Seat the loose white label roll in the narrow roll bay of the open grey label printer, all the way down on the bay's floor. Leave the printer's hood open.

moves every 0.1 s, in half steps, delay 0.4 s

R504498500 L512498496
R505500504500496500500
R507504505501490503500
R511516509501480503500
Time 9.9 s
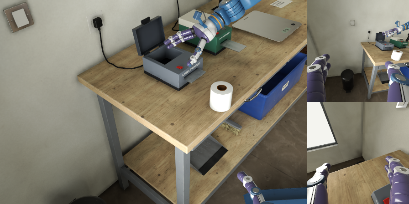C541 R515637470420545459455500589126t500425646i512574647m488574647e639576506 L526636331442518579581504558126t500575645i512426647m488426647e643606287

R521532513501470503500
R539550520502460501500
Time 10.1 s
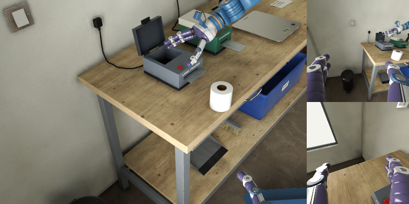C541 R515637470420545459455500589126t500425646i512574647m488574647e639576506 L526636330442518579581504558126t500575645i512426647m488426647e643606287

R560564522502452501500
R577568523504448500500
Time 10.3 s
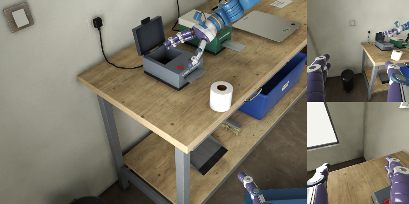C541 R515638469422544455450499587126t500425646i512574647m488574647e638577508 L526636330442518579581504558126t500575645i512426647m488426647e643606287

R592568525506446496500
R598560525509446495500
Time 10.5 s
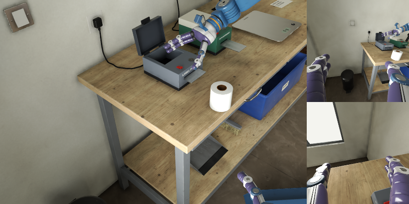C541 R517642470428543446440498580126t500425646i512574647m488574647e637581513 L526636330442518579581504558126t500575645i512426647m488426647e643606287

R605554524510444496500
R599536523513442495500
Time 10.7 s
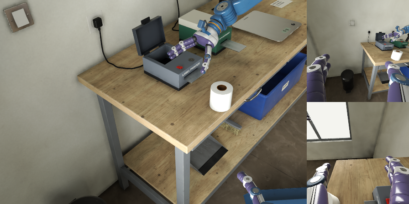C541 R524649471438543434426497567126t500425646i512574647m488574647e637588523 L526636330442518579581504558126t500575645i512426647m488426647e643606287

R587514520516440493500
R559500514516448493500
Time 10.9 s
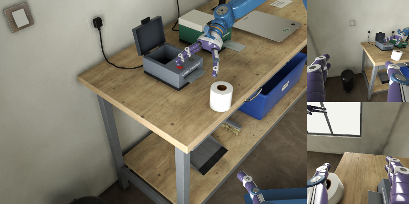C541 R532657473452545425415497552126t500425646i512574647m488574647e638597531 L526636330442518579581504558126t500575645i512426647m488426647e643606287

R535500504513460490500
R517500501508474490500
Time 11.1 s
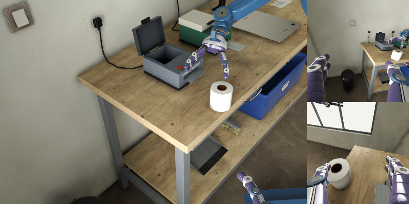C541 R542662474468548418406495534126t500425646i512574647m488574647e640605537 L526636330442518579581504558126t500575645i512426647m488426647e643606287

R510500502
hold
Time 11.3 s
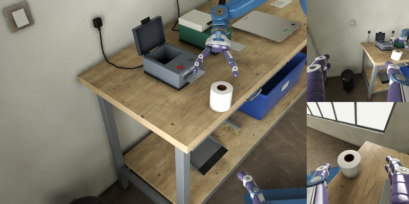C541 R549664476486553416401496514126t500425646i512574647m488574647e638605537 L526636330442518579581504558126t500575645i512426647m488426647e643606287

hold
hold
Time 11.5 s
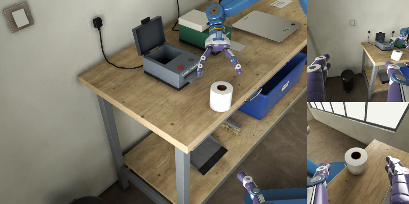C541 R552664476498557418400499501126t500425646i512574647m488574647e633599531 L526636330442518579581504558126t500575645i512426647m488426647e643606287

hold
hold
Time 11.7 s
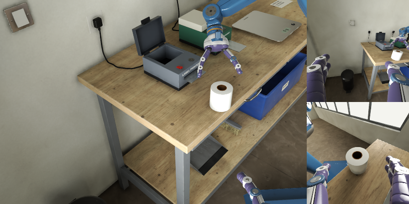C541 R552664476501557418400500498126t500425646i512574647m488574647e630597528 L526636330442518579581504558126t500575645i512426647m488426647e643606287

R509496504
hold
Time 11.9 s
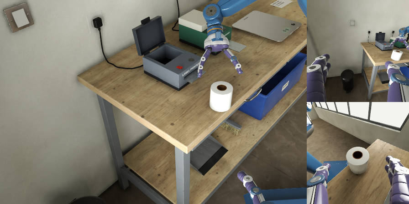C541 R552664476501557418400500498126t500425646i512574647m488574647e630597528 L526636330442518579581504558126t500575645i512426647m488426647e643606287

hold
hold
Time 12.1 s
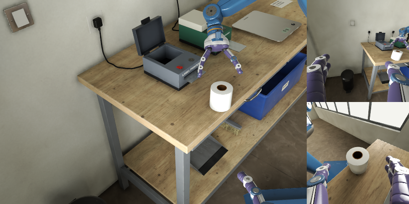C541 R552664476501557418400500498126t500425646i512574647m488574647e630597528 L526636330442518579581504558126t500575645i512426647m488426647e643606287

R509502499t500501500i500499500m500499500
R507522483t500512500i500488500m500488500
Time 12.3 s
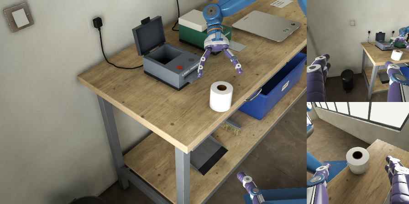C541 R552664476501557418400500498126t500425646i512574647m488574647e630597528 L526636330442518579581504558126t500575645i512426647m488426647e643606287

R506548466
R506564455t500510499i500489499m500489499
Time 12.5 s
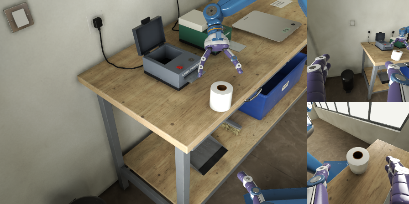C541 R552664476501557418400500498126t500425646i512574647m488574647e630597528 L526636330442518579581504558126t500575645i512426647m488426647e643606287

R506564453t500507499i500490499m500490499
R506548464t500506500i500489500m500489500
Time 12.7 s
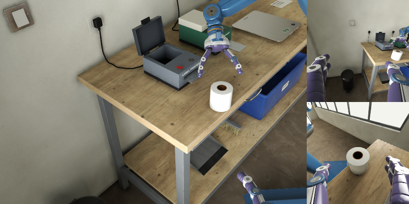C541 R552665476501557418400500498126t500426646i512573647m488573647e630597528 L526636330442518579581504558126t500575645i512426647m488426647e643606287

R507532477t500506500i500488500m500488500
R507514492t500506500i500487500m500487500
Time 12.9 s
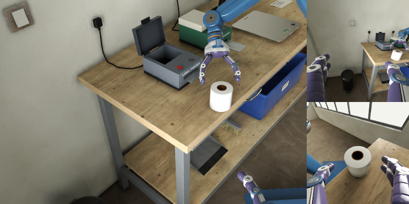C541 R552673470502557418400500498107t500437646i512561647m488561647e624597525 L526636330442518579581504558126t500575645i512426647m488426647e643606287

Rt500507500i500488500m500488500
Rt500508500i500488500m500488500
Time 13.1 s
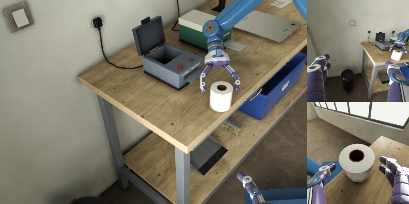C541 R552679465502557418400500498097t500441645i512555646m488555646e620596522 L526636330442518579581504558126t500575645i512426647m488426647e643606287

Rt500509500i500501500m500501500
R507496503t500499500i500499500m500499500
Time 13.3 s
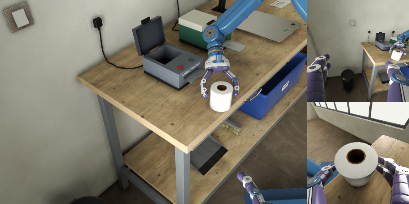C541 R552681463502557418400500498089t500444646i512549647m488549647e619596521 L526636330442518579581504558126t500575645i512426647m488426647e643606287

Rt500504501i500495500m500495500
Rt500510500i500488499m500488499
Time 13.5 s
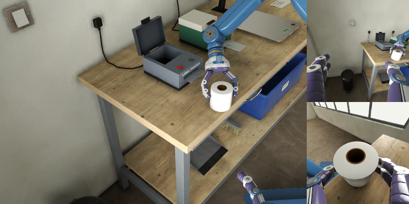C541 R552681463501557418400500498078t500448646i512543647m488543647e619596521 L526636330442518579581504558126t500575645i512426647m488426647e643606287

Rt500515500i500486499m500486499
hold
Rt500518499i500485498m500485498
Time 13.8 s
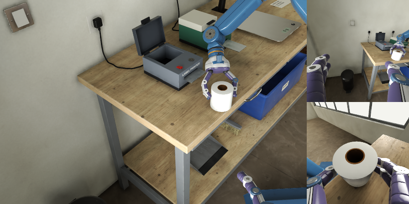C541 R552681463501557418400500498077t500449646i512543647m488543647e619596521 L526636330442518579581504558126t500575645i512426647m488426647e643606287

R507490503502504494500
R505484504503510486500
R503478503505518476500
